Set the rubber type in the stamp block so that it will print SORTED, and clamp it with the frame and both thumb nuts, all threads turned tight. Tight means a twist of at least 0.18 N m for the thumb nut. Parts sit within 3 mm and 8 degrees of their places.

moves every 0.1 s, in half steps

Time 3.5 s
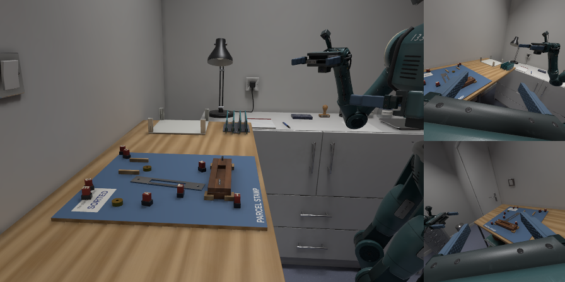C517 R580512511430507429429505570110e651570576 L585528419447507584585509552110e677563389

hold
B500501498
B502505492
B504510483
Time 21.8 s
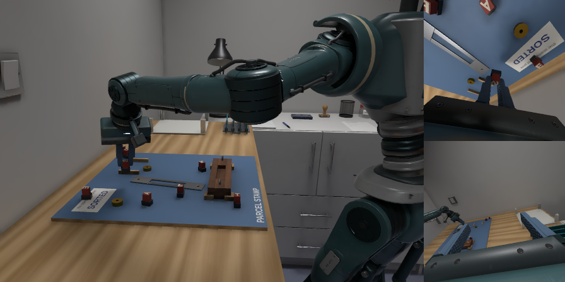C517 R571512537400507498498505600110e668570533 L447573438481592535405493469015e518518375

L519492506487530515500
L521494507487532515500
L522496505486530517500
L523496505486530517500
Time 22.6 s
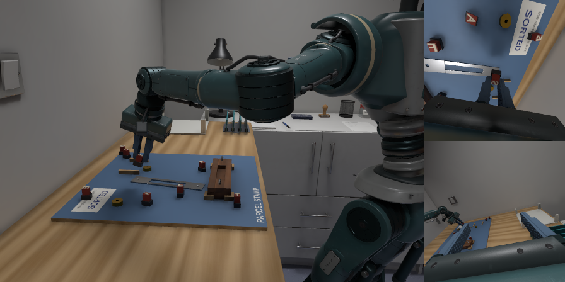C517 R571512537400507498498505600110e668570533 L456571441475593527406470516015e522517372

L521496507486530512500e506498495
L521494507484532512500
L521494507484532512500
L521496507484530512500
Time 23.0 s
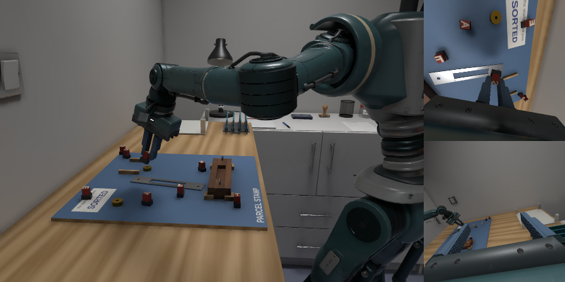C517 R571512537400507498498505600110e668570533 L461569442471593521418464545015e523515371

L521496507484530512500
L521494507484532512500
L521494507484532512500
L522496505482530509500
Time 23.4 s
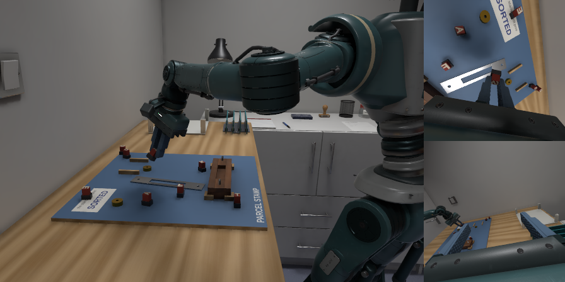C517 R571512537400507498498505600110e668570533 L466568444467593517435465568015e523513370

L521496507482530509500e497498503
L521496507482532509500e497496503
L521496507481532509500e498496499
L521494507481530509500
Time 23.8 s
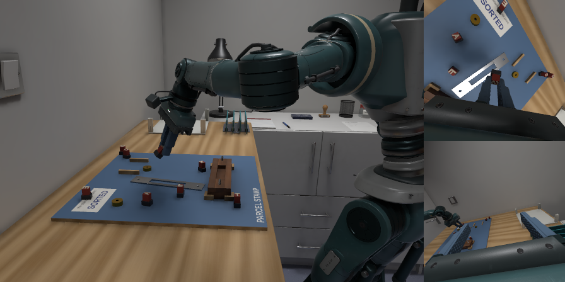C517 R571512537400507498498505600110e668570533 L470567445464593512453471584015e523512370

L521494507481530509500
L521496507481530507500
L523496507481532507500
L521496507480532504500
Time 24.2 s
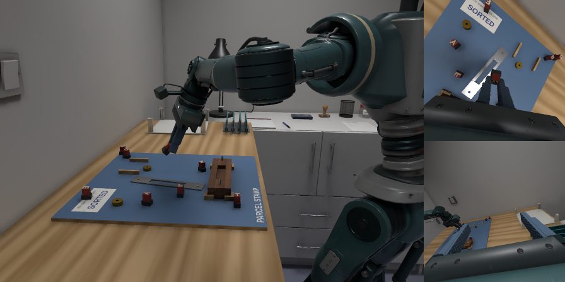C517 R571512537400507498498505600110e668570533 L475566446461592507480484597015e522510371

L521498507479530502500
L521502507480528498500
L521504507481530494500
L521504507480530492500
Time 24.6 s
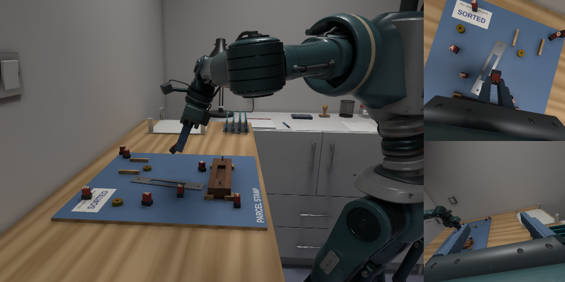C517 R571512537400507498498505600110e668570533 L480566448464593501502500600015e518508374

L521504507480530492500
L519504506480530492500
L519504506480530492500e480500517
L521504507482530490500e482502517
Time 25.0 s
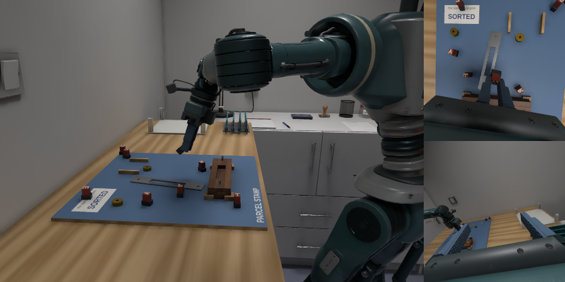C517 R571512537400507498498505600110e668570533 L484567449468595495523513596015e514507378

L521504507482530490500e482498517
L521504507482530490500e481498521
L521504507483530488500
L519504506483532488500
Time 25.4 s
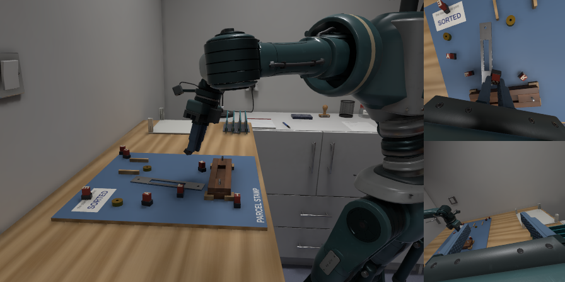C517 R571512537400507498498505600110e668570533 L489568450474596487549524584015e510506382

L519504506483530488500
L521504507483530486500
L521504507483530486500
L521504507485532487500
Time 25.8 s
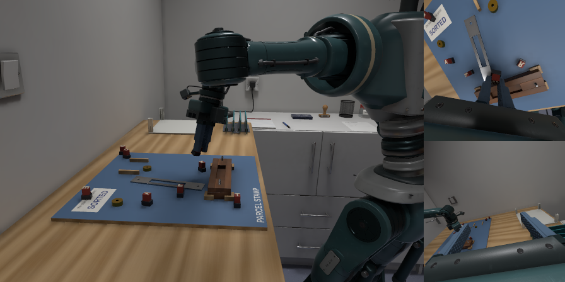C517 R571512537400507498498505600110e668570533 L494569452479596480569529566015e505506388

L521502507486530485500
L521502507486530485500
L519504506486530485500
L519504506486530483500
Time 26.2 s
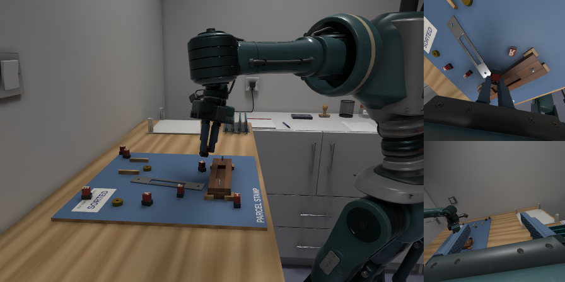C517 R571512537400507498498505600110e668570533 L498570453485595473586526544015e502506393

L521504507486530483500
L521504507489530482500
L521504507489530482500
L519504506489530482500
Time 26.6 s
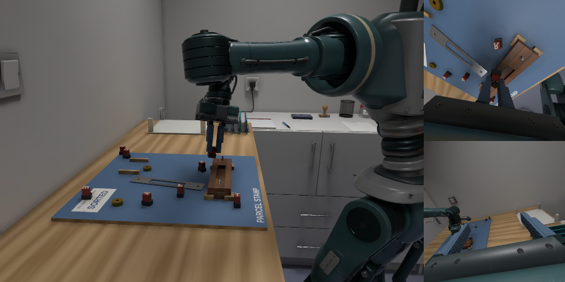C517 R571512537400507498498505600110e668570533 L502570454490594468595519524015e499506398

L521504507489530482500
L521504507489528482500
L519504506490528480500
L515512505492522485500
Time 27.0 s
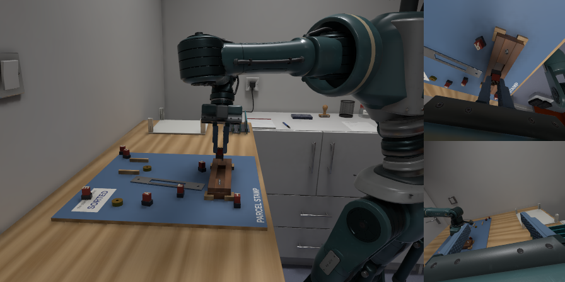C517 R571512537400507498498505600110e668570533 L507572456496592460600504498015e496507404

L510518503495514490500
L506518502497508495500
L502516501501502498500
hold
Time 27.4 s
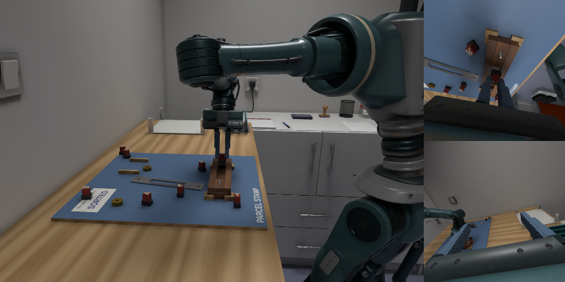C517 R571512537400507498498505600110e668570533 L508575456497591459600501493015e495508407

hold
hold
L499502502
L499504502
L499506502499500502500
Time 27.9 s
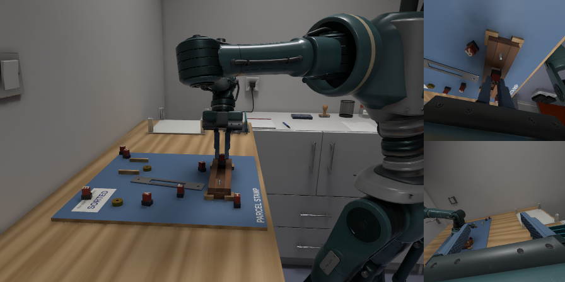C517 R571512537400507498498505600110e668570533 L508576456497591459600501493015e495508407

L499508502
L500508500
L500508500
L500508500
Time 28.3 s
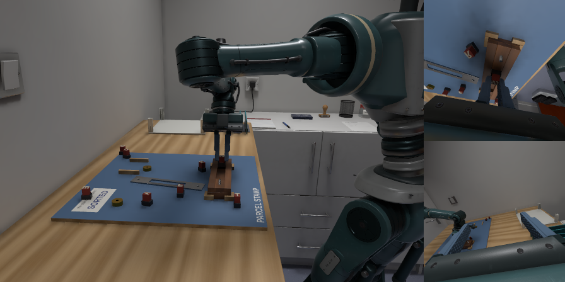C517 R571512537400507498498505600110e668570533 L508577456496591459600501493015e495508408

L500510500
L500500500
L501502498
L499502497
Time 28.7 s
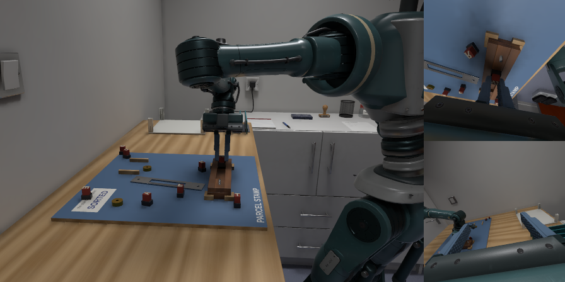C517 R571512537400507498498505600110e668570533 L508577456496591459600501493015e495508408

hold
hold
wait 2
L501500496
L499498496
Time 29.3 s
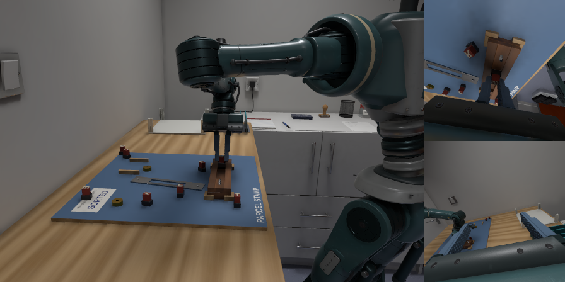C517 R571512537400507498498505600110e668570533 L508577456496591459600501493015e495508407

L499496496501502498500
L499498496
L501502496501500498500
L501506498
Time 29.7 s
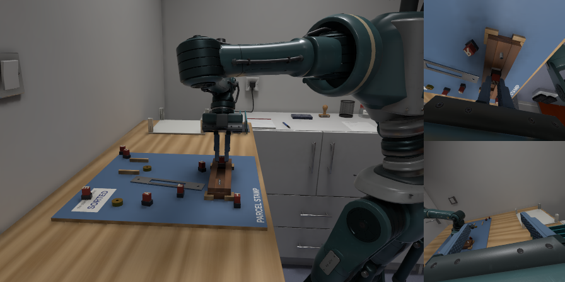C517 R571512537400507498498505600110e668570533 L508577455497591459600500493015e496508406

L500508500
L499510502
L499512502
L499510502
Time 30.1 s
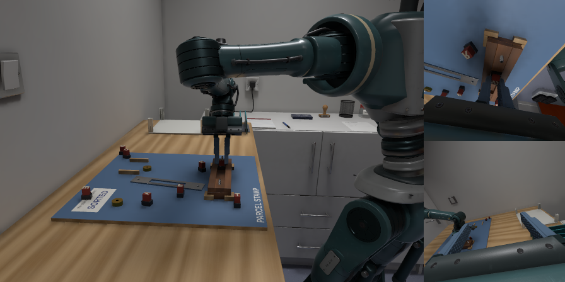C517 R571512537400507498498505600110e668570533 L508580455497591459600500493015e496508406

L501506504
L501504504500500500510
L499502502500500500509
hold
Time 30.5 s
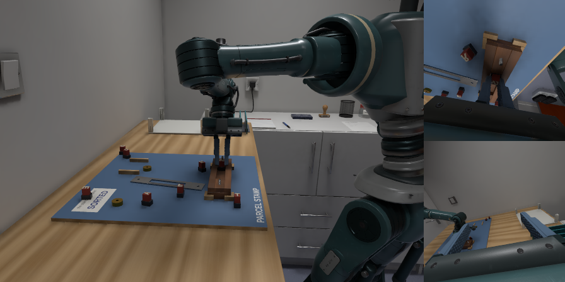C517 R571512537400507498498505600110e668570533 L508580456497591459600500493015e495509407

hold
hold
hold
hold
hold
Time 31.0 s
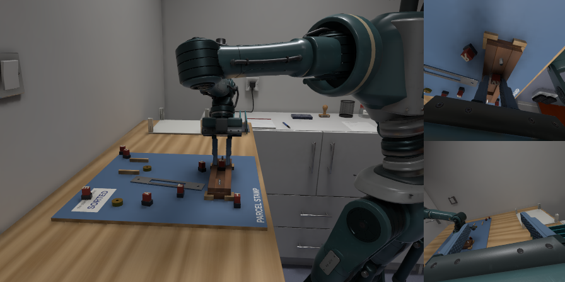C517 R571512537400507498498505600110e668570533 L508580456497591459600500493024e495509407

L500490500
L500476500
L495462503502502501500
L483458507506504502500
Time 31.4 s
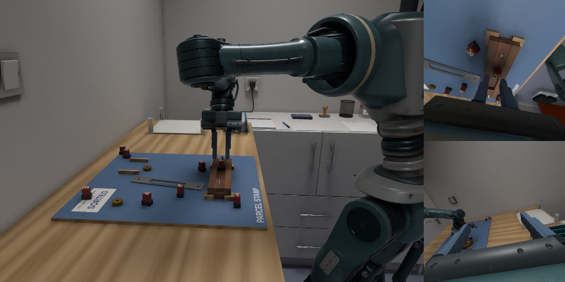C517 R571512537400507498498505600110e668570533 L507574456496592461600500492024e496508406

L459464518513510506500
L435476528520516510503
L420484534523520514500
L415486538524522516500
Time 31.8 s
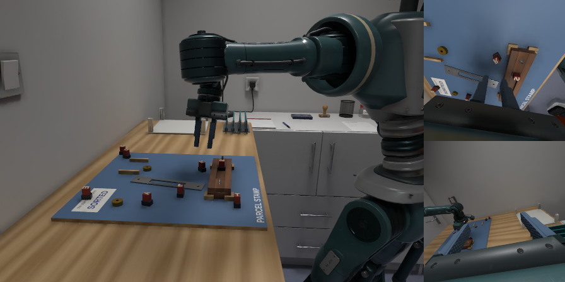C517 R571512537400507498498505600110e668570533 L492569463485596476597510480027e497506402

L412486540526522517500
L410486539526522519500
L410490539521522519500
L412494540514522515503
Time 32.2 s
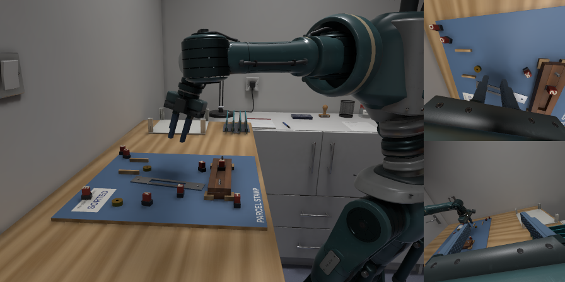C517 R571512537400507498498505600110e668570533 L475566471472596494592525469027e498506399

L412502541498520508500
L409512543483518501500
L407518544474516496500e467504599
L409520543470514495500e470498616
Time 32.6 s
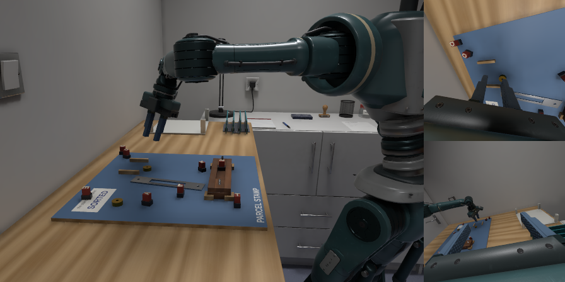C517 R571512537400507498498505600110e668570533 L454568480469594489586522453030e493507415

L416520541471512493500e481502622
L421518538471512493500e493512623
L431520533475512494500
L445522527481510494500
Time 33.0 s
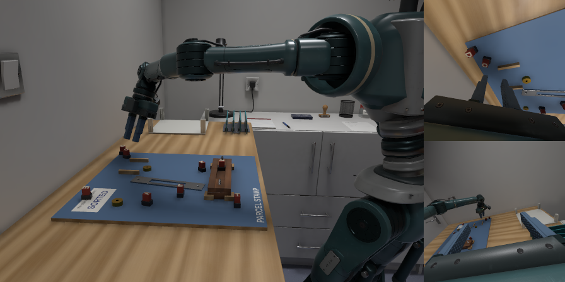C517 R571512537400507498498505600110e668570534 L435572489472591470581506442030e491509441

L454524521485508495500
L471524514488504498500
L489522507494502500500
L497514501
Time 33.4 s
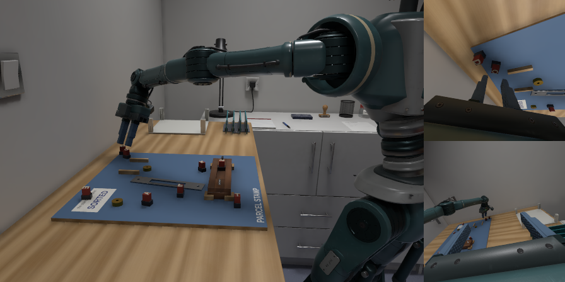C517 R571512537400507498498505600110e668570534 L430576491473589464579500439030e495513457

L500506500
hold
hold
hold
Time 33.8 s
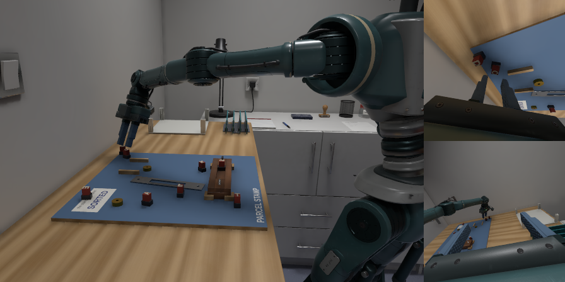C517 R571512537400507498498505600110e668570534 L430577491473589464579500439030e495513457

L500498500504504501500
L497494501508510502500
L496494501511518504500
L497498501513524504500
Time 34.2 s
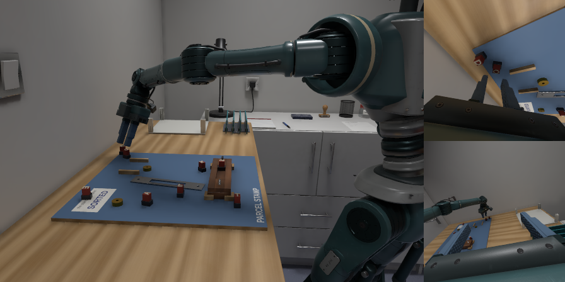C517 R571512537400507498498505600110e668570534 L429576492468591473573506431030e493512450

L497500501504526501500
L497502501492524500500
L497504501488518498500
L499504502490512499500
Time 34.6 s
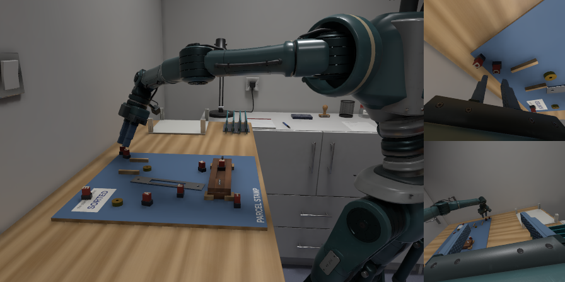C517 R571512537400507498498505600110e668570534 L429576492464590474562502421030e492511447

L500502500494506498500
hold
hold
hold
L500502500500494500500
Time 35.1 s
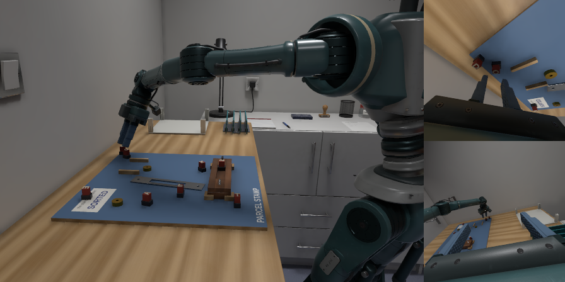C517 R571512537400507498498505600110e668570534 L429577492464589473560500420030e493512448

L500502500500488500500
L503504499500480500500
L503506499500472500500
L502508501498470499500
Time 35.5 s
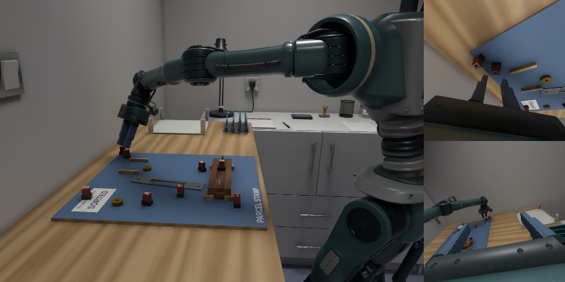C517 R571512537400507498498505600110e668570534 L429577492468589468571500430030e494513453

L502508501498470499500
L502512501499476502500
L501516498499484502500
L501520498500492500500
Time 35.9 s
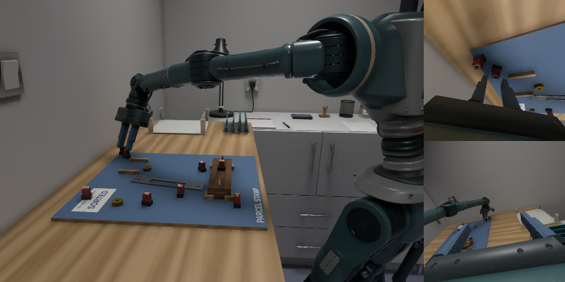C517 R571512537400507498498505600110e668570534 L429580492474589462583500444030e497516462

L500520500
L500516500
hold
L500502500
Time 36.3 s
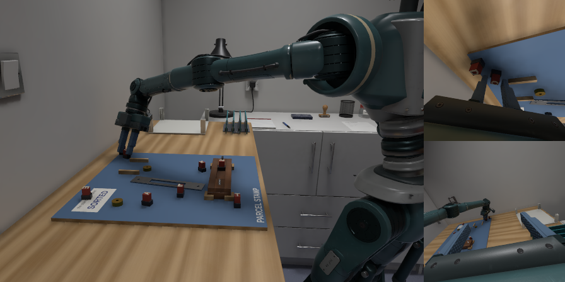C517 R571512537400507498498505600110e668570534 L429583492475589462583500444030e498518464

L500502500500500500481
hold
hold
hold
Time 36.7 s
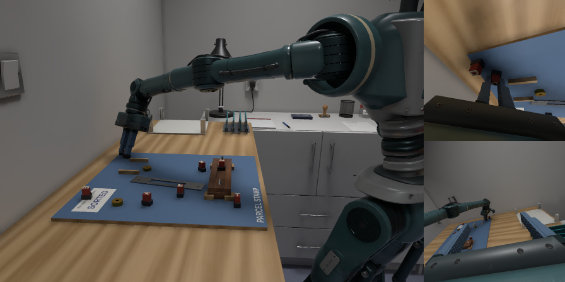C517 R571512537400507498498505600110e668570534 L429583492475589462583500444015e499518464

hold
hold
L500488500
L500476500
L501464498
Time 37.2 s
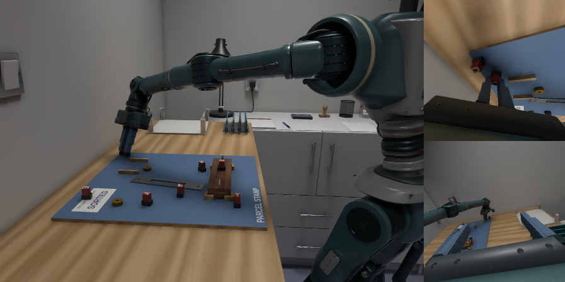C517 R571512537400507498498505600110e668570534 L429582492475589462583500444015e498517463

L506456495502498501500
L520460490507496504500
L535468482511496505500
L543474476513494504500
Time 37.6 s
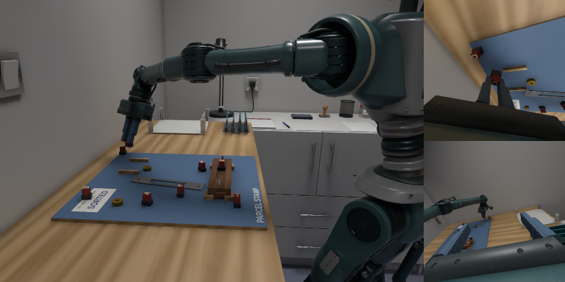C517 R571512537400507498498505600110e668570534 L432574490473590465584504446015e492510448

L555476471520492504500
L567478467523492507500
L576476459525490508500
L583476457527488506500
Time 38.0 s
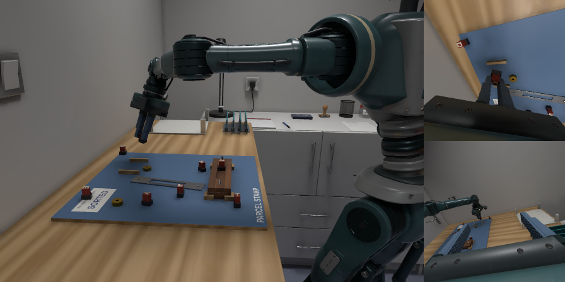C517 R571512537400507498498505600110e668570534 L448568482469593480586519453015e491507423

L585476455530488505500
L585476455528488505500
L585484457519486500500
L584494459504484493500
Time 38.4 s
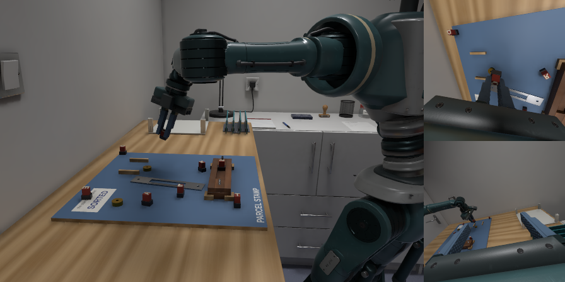C517 R571512537400507498498505600110e668570534 L467563472468595497589529466015e498506400

L582504459491482489500
L582510459481482486500
L583514457476480482500
L580514458474480483500
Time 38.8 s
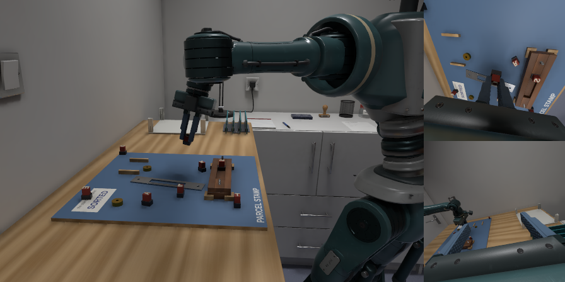C517 R571512537400507498498505600110e668570534 L485565462478596482596518477015e500506397

L582514459473480485500
L582514461473480485500
L572514464475484486500
L560518470480486490500
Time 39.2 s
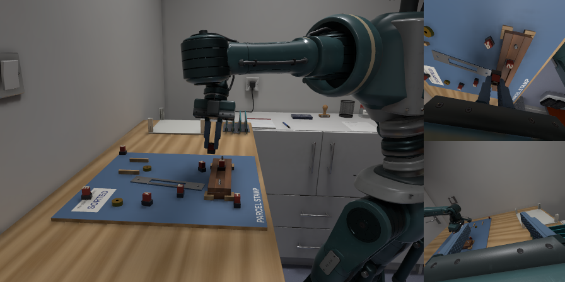C517 R571512537400507498498505600110e668570534 L502568453492592462599504489015e498507400

L540524481487490494500
L517530493
L504528499
L500520500
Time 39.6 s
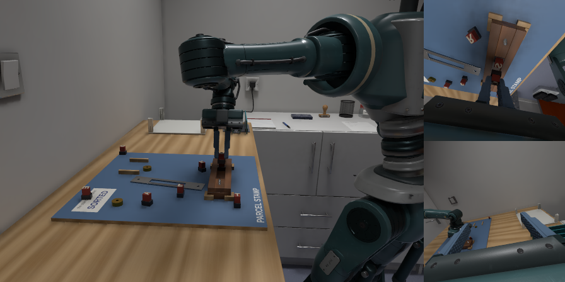C517 R571512537400507498498505600110e668570534 L508574451496590456600501493015e497508402

L498512499500500500500
hold
hold
hold
L501500503
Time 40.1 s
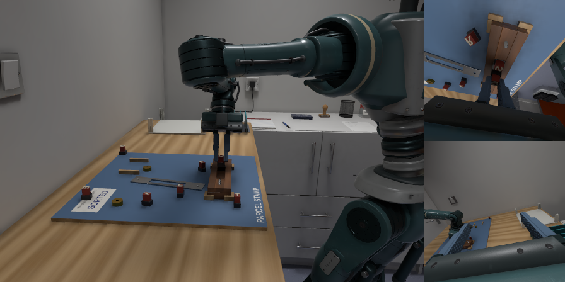C517 R571512537400507498498505600110e668570534 L507575451496590456600501493015e497508403

L501502504
L501506504
L501508503
L501508503
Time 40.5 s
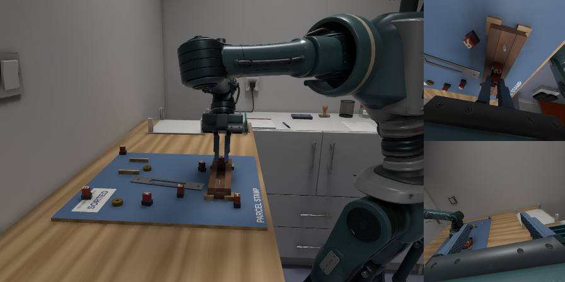C517 R571512537400507498498505600110e668570534 L508577451496590456600501493015e497508404

L500508500
L500510500
L500510500
L499510502
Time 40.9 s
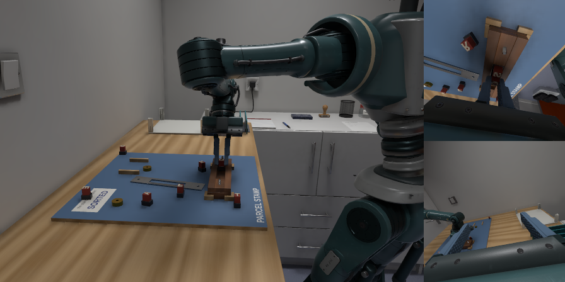C517 R571512537400507498498505600110e668570534 L508579451496590456600501493015e496509404

L499510502
L501508503
L501506503500498500510
L499502502500498500509
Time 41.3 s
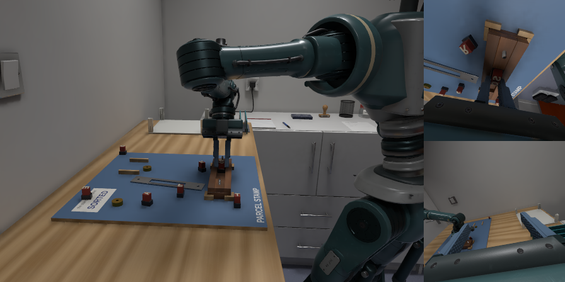C517 R571512537400507498498505600110e668570534 L508580452496590456600501494022e496509405

hold
hold
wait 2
L500490500
L500478500
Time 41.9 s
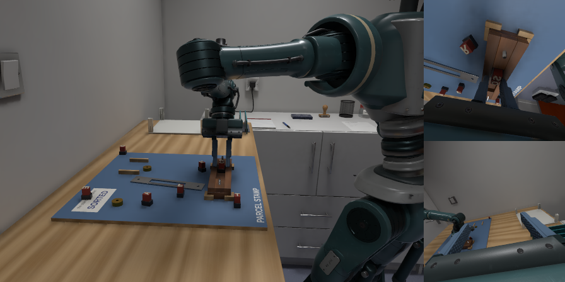C517 R571512537400507498498505600110e668570534 L508579452496590456600501494024e496509405

L500466500502498501500
L497462501503494505500
L497474503507486511500
L494486506512480516500
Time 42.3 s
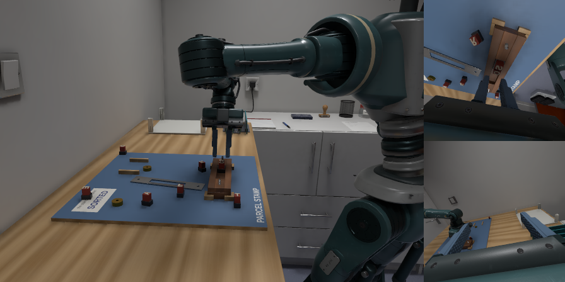C517 R571512537400507498498505600110e668570534 L507573453495591459600505499024e497508402

L494494506513476519500
L493498508515474519500
L493500508517472520500
L494500506515472517500
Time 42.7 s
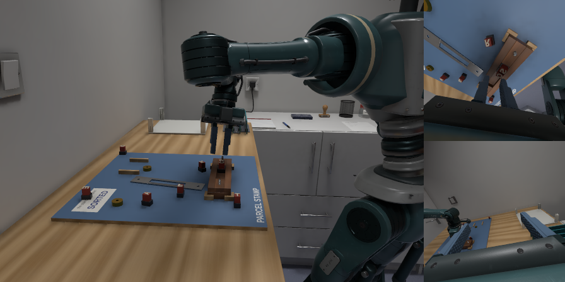C517 R571512537400507498498505600110e668570534 L506572454489594467597517518024e499507399

L494498506516472516500
L493498508518472516500
L494498506518472516500
L494498506518472516500
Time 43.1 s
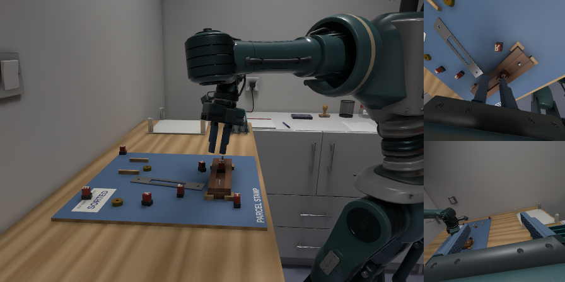C517 R571512537400507498498505600110e668570534 L505571456484596477588525541024e501506395

L493500508519470514500
L493500508519472512500
Re501500498 L492498506519472512500e513504479
L494498506519472512500
